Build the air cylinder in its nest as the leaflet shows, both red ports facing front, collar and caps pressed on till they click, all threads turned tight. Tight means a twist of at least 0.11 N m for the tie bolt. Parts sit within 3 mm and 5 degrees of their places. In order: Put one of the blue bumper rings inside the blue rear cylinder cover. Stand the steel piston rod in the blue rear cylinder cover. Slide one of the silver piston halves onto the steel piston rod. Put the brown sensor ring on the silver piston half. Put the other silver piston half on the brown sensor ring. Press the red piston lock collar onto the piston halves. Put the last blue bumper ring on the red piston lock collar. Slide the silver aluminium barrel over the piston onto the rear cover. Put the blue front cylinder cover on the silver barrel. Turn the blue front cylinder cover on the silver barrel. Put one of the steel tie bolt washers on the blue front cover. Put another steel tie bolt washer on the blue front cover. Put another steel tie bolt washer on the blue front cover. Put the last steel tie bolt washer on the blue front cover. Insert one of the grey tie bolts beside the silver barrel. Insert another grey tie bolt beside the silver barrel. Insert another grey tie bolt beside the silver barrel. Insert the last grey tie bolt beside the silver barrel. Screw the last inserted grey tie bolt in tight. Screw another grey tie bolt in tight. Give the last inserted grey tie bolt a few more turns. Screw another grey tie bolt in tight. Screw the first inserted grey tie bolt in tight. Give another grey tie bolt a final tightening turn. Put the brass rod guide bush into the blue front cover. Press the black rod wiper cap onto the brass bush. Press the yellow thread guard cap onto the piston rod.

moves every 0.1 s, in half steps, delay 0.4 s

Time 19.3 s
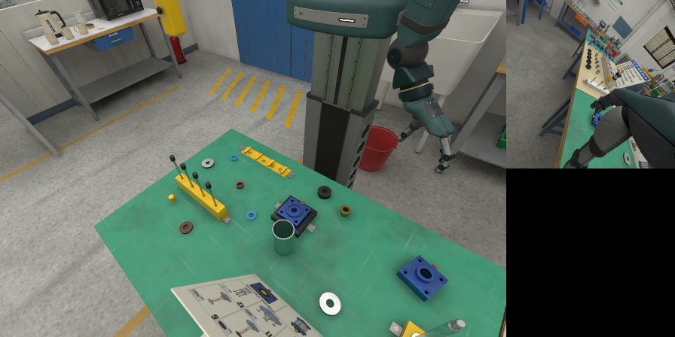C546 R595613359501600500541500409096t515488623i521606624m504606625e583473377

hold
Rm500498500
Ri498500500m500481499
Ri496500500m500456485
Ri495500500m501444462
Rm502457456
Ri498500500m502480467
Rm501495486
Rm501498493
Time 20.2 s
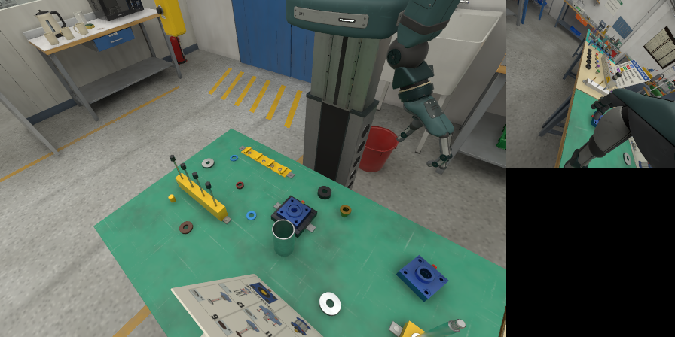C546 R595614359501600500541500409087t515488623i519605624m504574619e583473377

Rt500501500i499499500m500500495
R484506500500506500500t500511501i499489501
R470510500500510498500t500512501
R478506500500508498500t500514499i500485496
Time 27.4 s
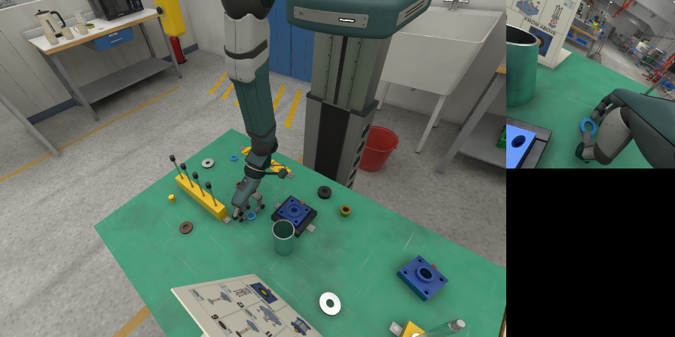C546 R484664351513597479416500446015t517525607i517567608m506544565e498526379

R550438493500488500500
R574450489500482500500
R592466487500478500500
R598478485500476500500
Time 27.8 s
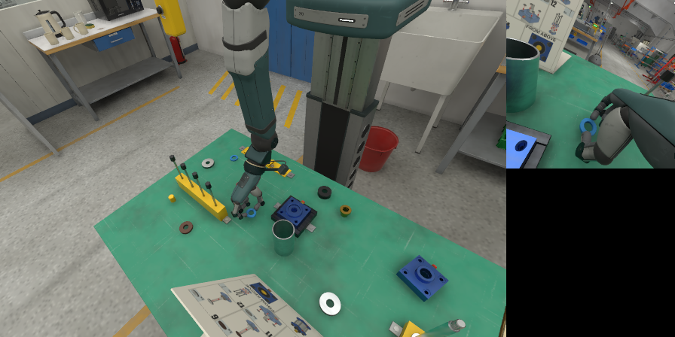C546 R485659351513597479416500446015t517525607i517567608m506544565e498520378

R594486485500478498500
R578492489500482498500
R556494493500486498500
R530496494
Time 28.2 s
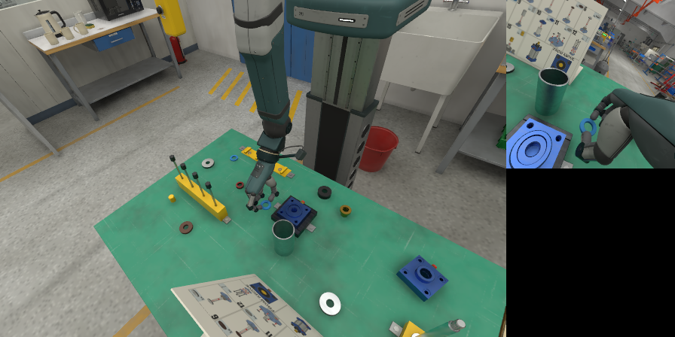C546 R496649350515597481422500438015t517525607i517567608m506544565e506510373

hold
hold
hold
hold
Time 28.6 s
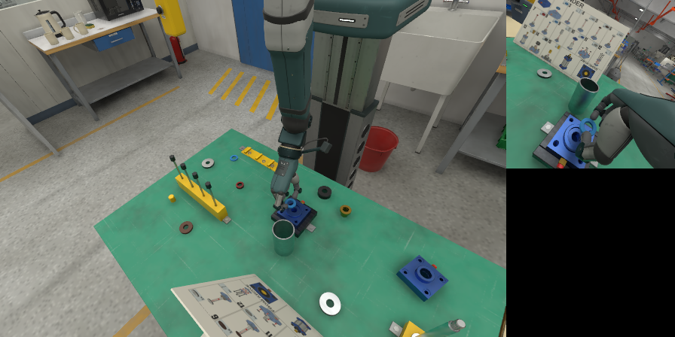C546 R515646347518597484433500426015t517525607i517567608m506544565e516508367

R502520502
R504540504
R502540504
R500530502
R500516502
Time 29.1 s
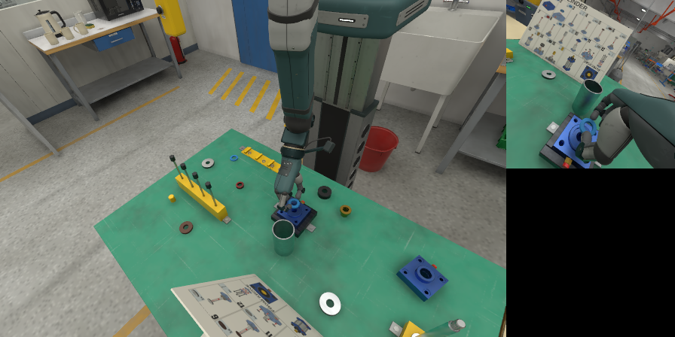C546 R516645347519597484433500425015t517525607i517567608m506544565e517508366

hold
hold
Rt500502499i501497499
R500500500500498502500t500500499i500499500
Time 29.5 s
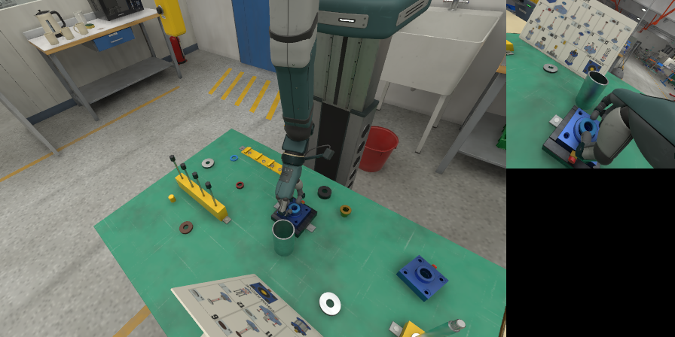C546 R517652348519597484433500425015t517525607i517567608m506544565e517516366

Rt500498500i500502500
Rt499495501i499505500
Rt499495500i499506499
R500494500t500498500m500500504
R500474500t500500499m500500506
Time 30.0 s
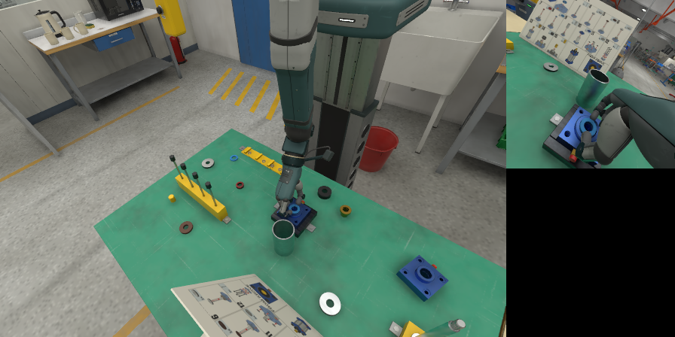C546 R517654348519597484434500425015t517525607i517567608m506544565e517517366

R500454500m500500506
R500448500m500500505
R500456500
R500474500m500500503
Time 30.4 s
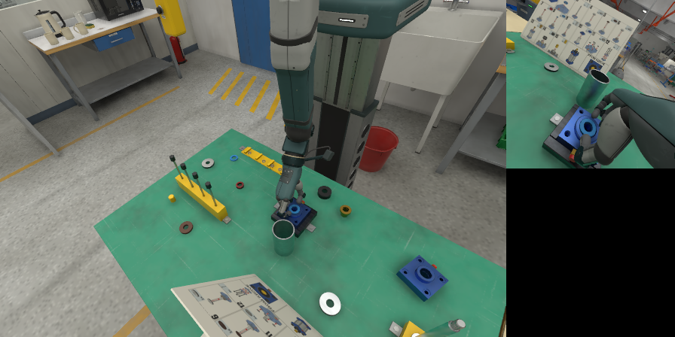C546 R517654348518597484434500425022t516521607i517571608m506544565e517516366

hold
Rm500500501
hold
hold
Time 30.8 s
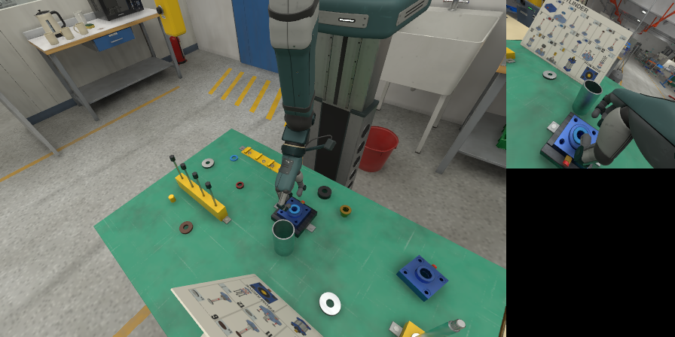C546 R517644348518597484434500425022t516521606i517573607m506543572e518506366

Rt501498504i500503506m500500504
Rt501490513i501513515m499504522
Rt501478517i503525517m498525542
Rt501471512i504528510m499549544
Rt501476505i505516503m500558529
Rt498487500i505508499m502538510
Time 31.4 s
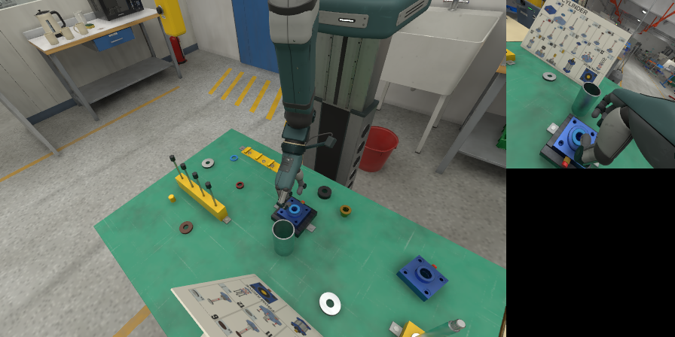C546 R517642348518597484434500425022t516521606i517573608m506543574e518505367

Rt497495499m502521501
hold
R500496500t499506501i501494501m501494500
R500472498t499516501i500488501m500489500
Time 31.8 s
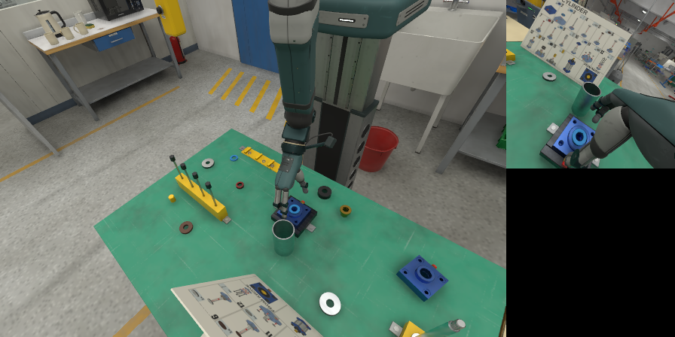C546 R517642348518597484434500425087t518493624i520604625m505586624e518505367

R504446494i500487501m500489500
R518428474502492500500t500512500i500489500m500489500
R533424452502482502500t500511500i500489500m500488500
R545442428504474506500t500513500i500490500m500488500
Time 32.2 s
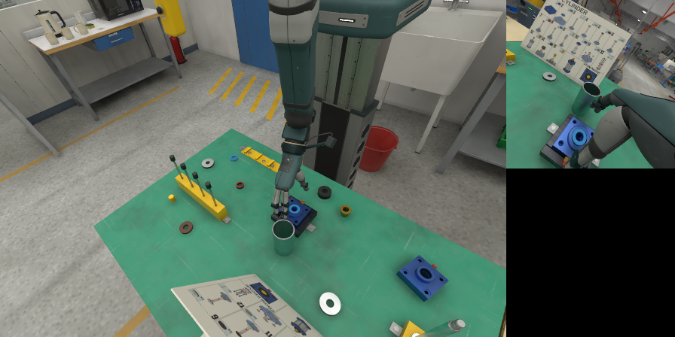C546 R517642348518597484434500425096t515488623i523606624m506606626e518505367

R555464415504470506500t500513500i500490500m500488500
R561474407504470506500t500511500i500489500m500488500
R563476407504470506500t500509500i500488500m500489500
R563476407504470508500t500501499i500498499m500498499
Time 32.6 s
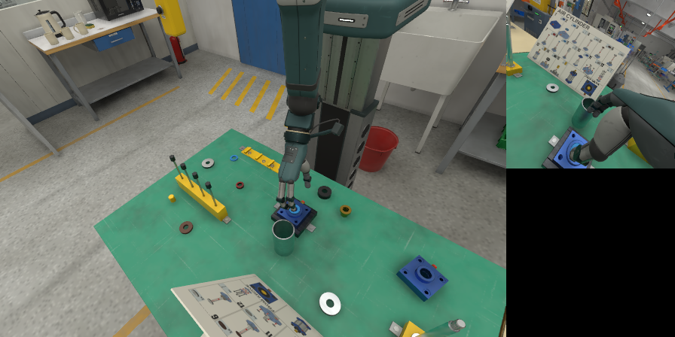C546 R520628342518597485439500421067t515506624i523588626m507589626e523490368

R563478407502472508500t500501500i500496500m500496500
R561478409502474508500t500501500i500497500m500498500
R561478409502474508500t500506499i500494499m500495499
R563476409502476508500t500501500i500499500m500499500
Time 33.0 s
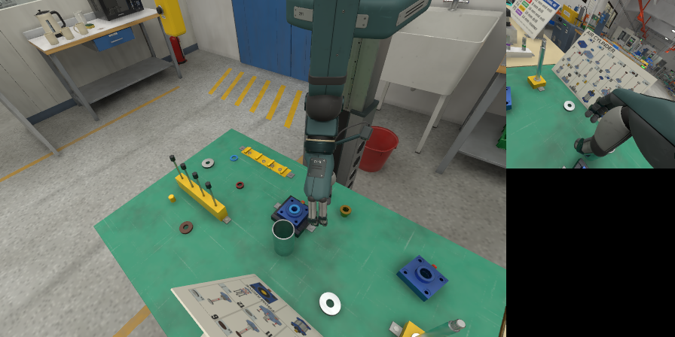C546 R532622324516598493458500409039t515520625i523575626m507574626e535483367

R563478409500476508500t500505499i500498499m500497499
R563478409500476508500t500499501i500501501m500501501
R563476409500478508500i500501500m500501500
R561478413500480506500
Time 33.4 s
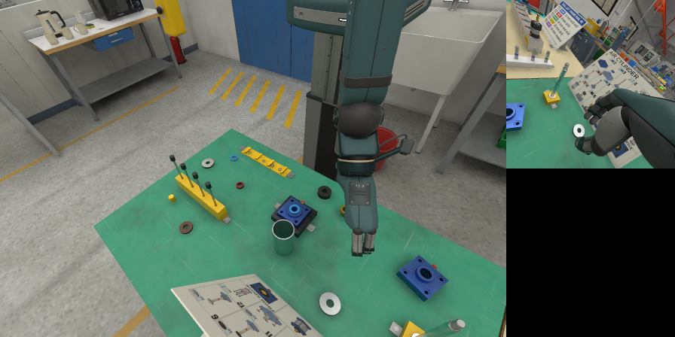C546 R544618306511599497476500403034t515522624i523571626m506571625e545483365

R557478417498482506500
R545482434498484506500
R531488454498488504500
R516494476
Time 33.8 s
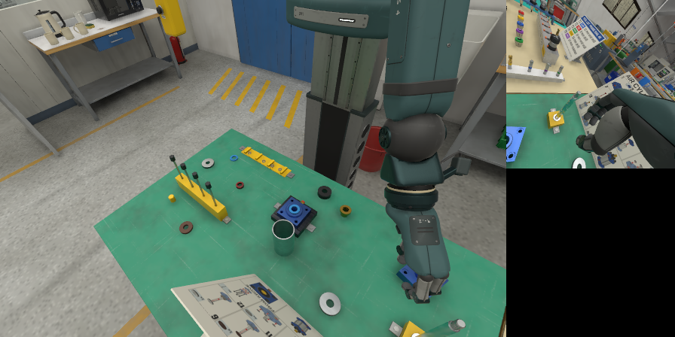C546 R557613287505600500494500400030t515525624i523569625m507569625e553487363

hold
R500500502500500500500
R500500502
hold
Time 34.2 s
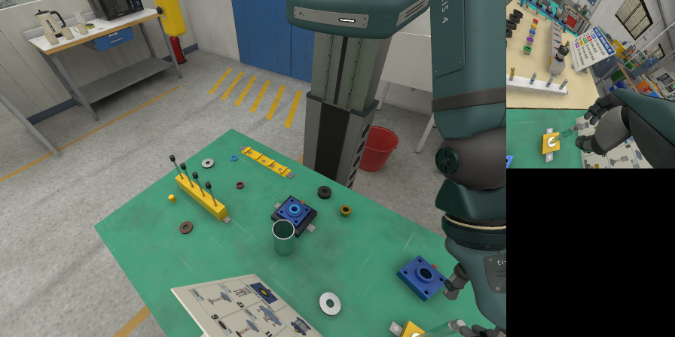C546 R568609270500600500507500400032t515523625i523570625m507570625e558495362

R500504500
R500522496
R500540494
R500544494
R500540498
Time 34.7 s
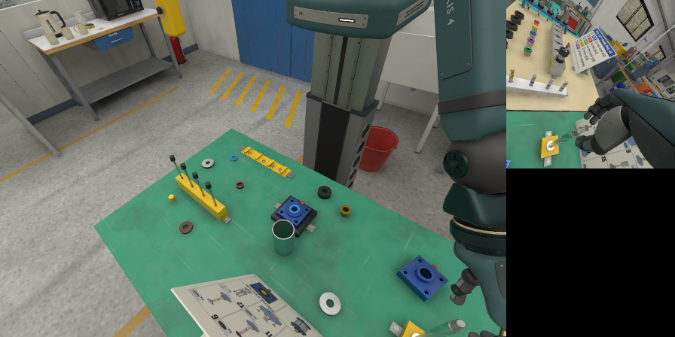C546 R569608269500600500508500400032t515523625i523570625m507570625e558495361

R498534500
R498530502
R500526500
R500524500
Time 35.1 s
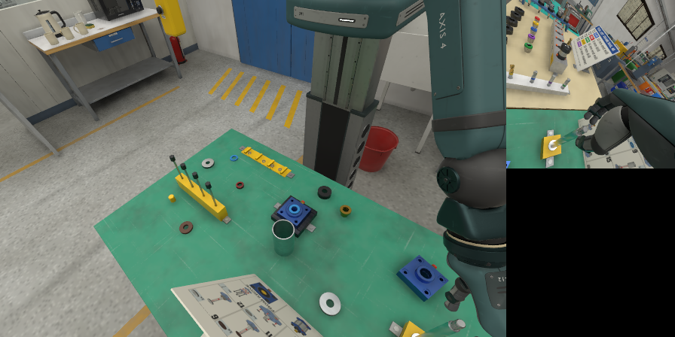C546 R569615268500600500508500400032t515523625i523570625m507570625e558502360

R500514500
hold
hold
hold
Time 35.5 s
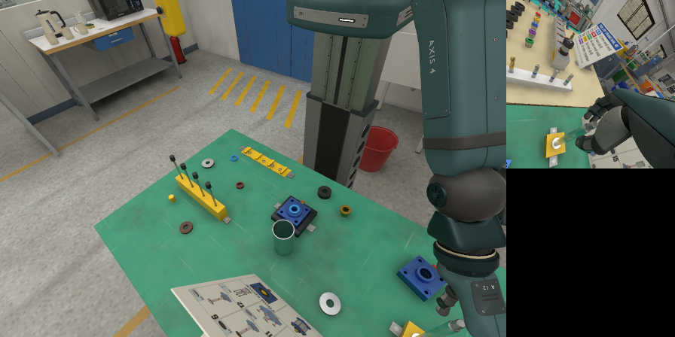C546 R569622268500600500508500400032t515523625i523570625m507570625e558508360

Rt500506500i500496500m500496500
hold
Rt500506499i500496500m500495500
Rt500505500i500496500m500495500
Rt500504500i500496500m500495500
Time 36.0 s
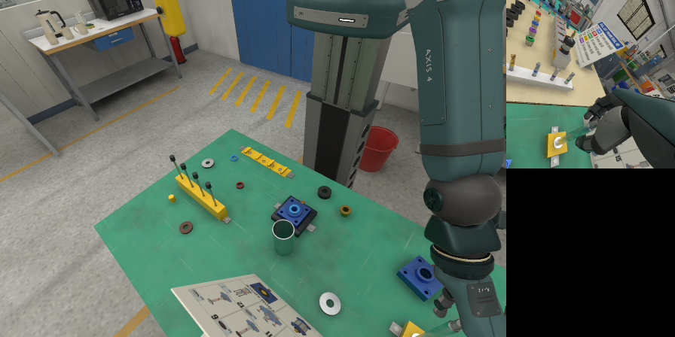C546 R569624268500600500508500400032t515523625i523570625m507570625e558510359

Rt500503500i500496500m500495500
Rt500505500i500495500m500495500
Rt500505500i500495500m500495500
Rt500505500i500495500m500495500
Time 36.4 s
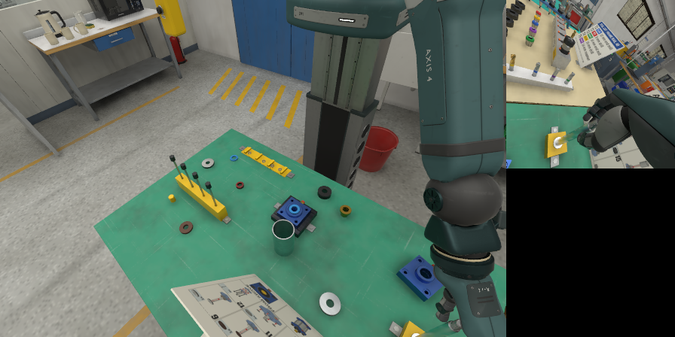C546 R569624268500600500508500400021t515530624i523566625m507565625e558510359

Rt500500499i500495500m500499500
Rt500505498i500499499m500499499
Rt501511496i499497498m500497498
Rt502517495i499496498m499494497
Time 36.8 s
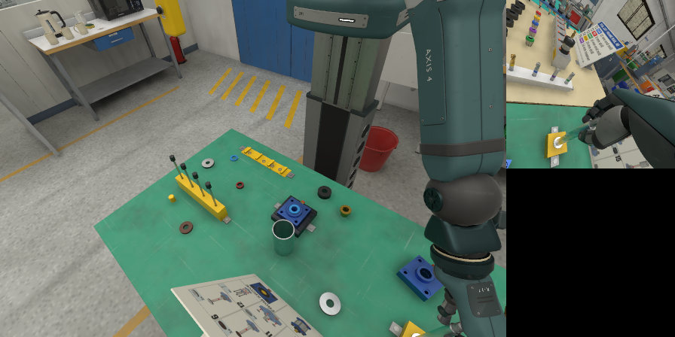C546 R569624268500600500508500400011t515534625i524560625m507559625e558510359

Rt501513496m499495498
Ri499494498
Rm500495498
Ri498493498
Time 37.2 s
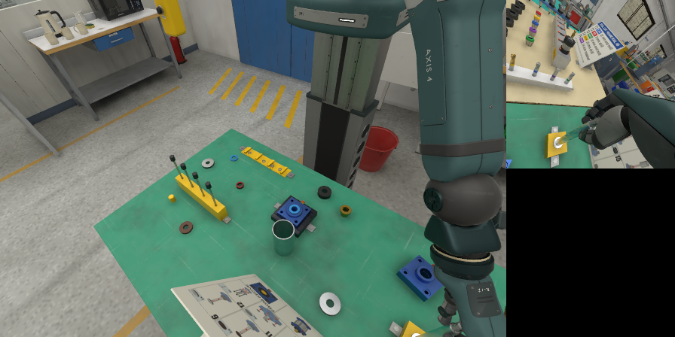C546 R569624268500600500508500400009t515535624i524559625m507558625e558510359

hold
Rt501512496
R500494500i499492497
R500488500
R500474500
R500458500
R494444510
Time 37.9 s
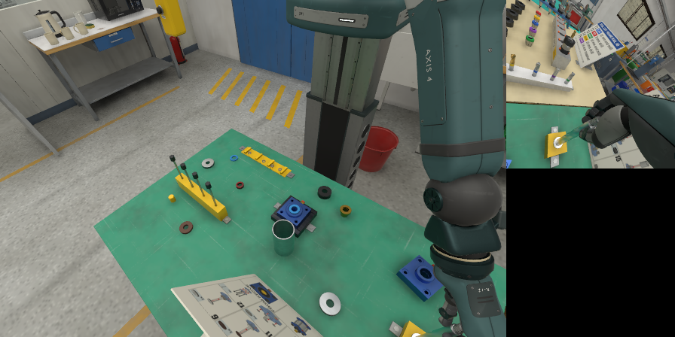C546 R569624268500600500508500400007t515536624i523560626m506557625e558510359

R482438530500502500500
R465450554500506500500
R449474577500508500500
R443492591502510500500
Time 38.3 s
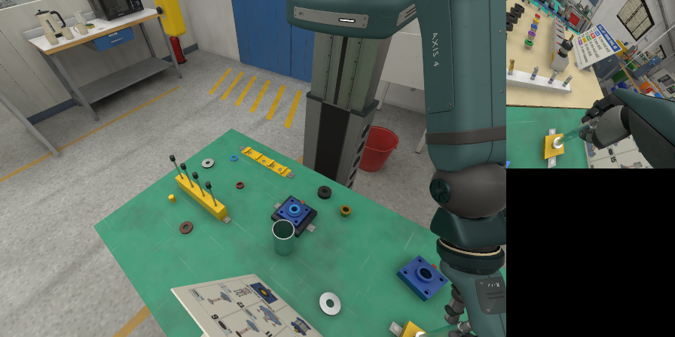C546 R569618268500600500508500400007t515536624i524559625m506557625e558505360

R439498595502512500500
R439498593502512500500
R437500595502512500500
R437500595502512500500
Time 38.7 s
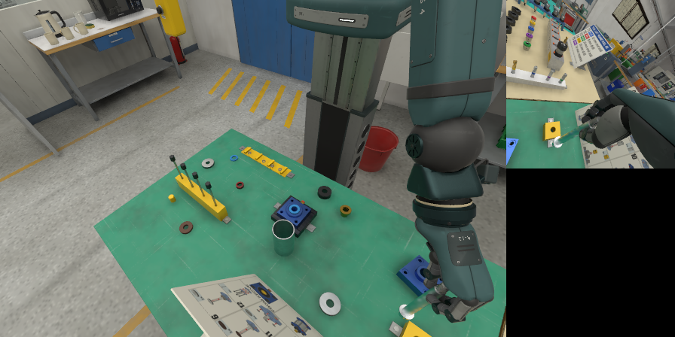C546 R562610278500600499504499400007t515536624i524559625m506557625e555489363

R437500595500514500500
R437500595500516500500
R437500595502516500500
R437498593502516500500
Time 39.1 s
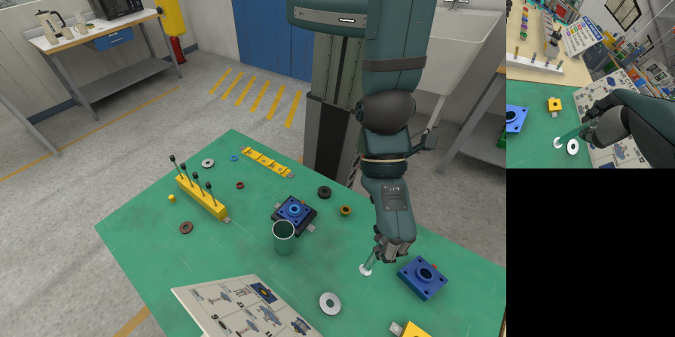C546 R549610299500600499495499400007t515536624i524559625m506557625e548478367

R437498595502518500500
R437500593502520500500
R437500593502520500500
R445500579500518500500
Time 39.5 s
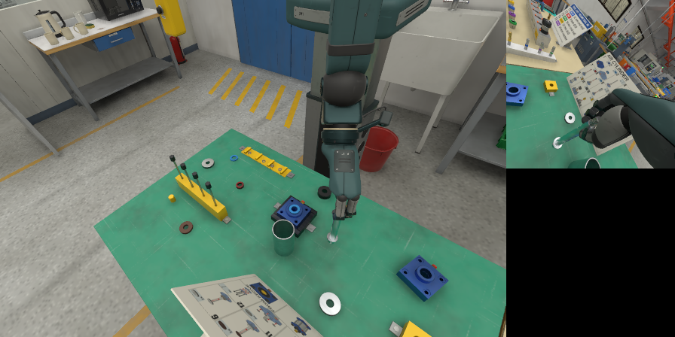C546 R536610319500600499484499401007t515536624i524559625m506557625e540472371

R457500562500516500500
R474500538502510500500
R488498516
hold
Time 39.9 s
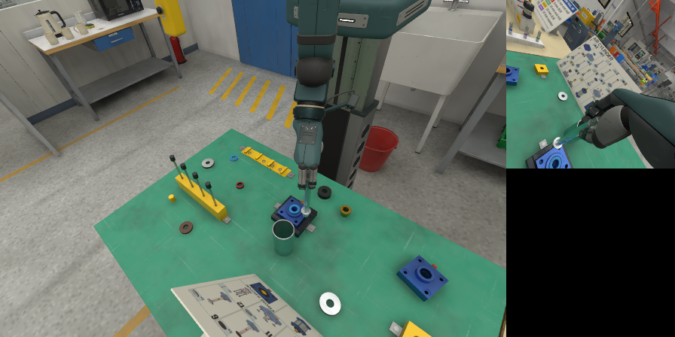C546 R522610341500600500468500405007t515536624i524559625m506557625e530469375

hold
hold
R496510502
R496520504
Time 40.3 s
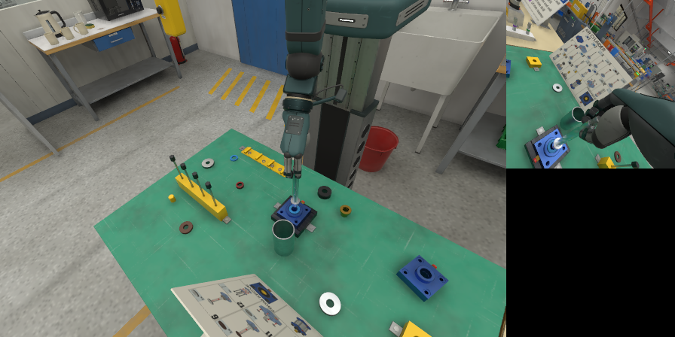C546 R517610347500600500463500407007t515536624i524559625m506557625e525469377

R498522504
R498520502
R500518500498500500500
R500516500
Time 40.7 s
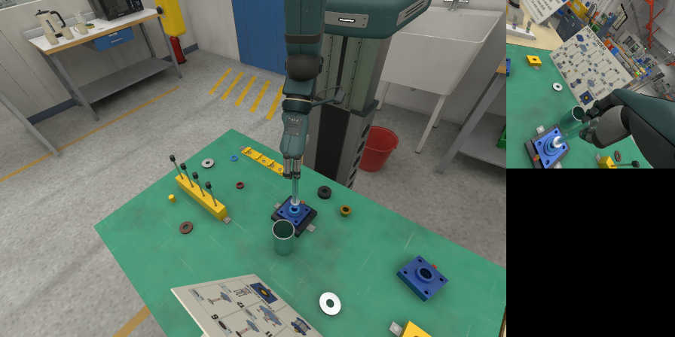C546 R517611348500600500463500407007t515536624i524559625m506557625e524470377

R500516500
R500516502500500500500
R500508502
hold
